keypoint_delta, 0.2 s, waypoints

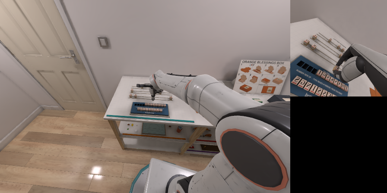R 65 544 552, 1 100 1, 8 -1 100, 6, tips 21 45 176, 22 82 178, 10 62 92, -14 59 81, -31 59 74. Base. Camera 633, 0 70 71, 100 0 0

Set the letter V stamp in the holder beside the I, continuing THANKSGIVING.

R462500484498500505497501493t501509497i501492497m500500498r499501499l500500499 B500500500
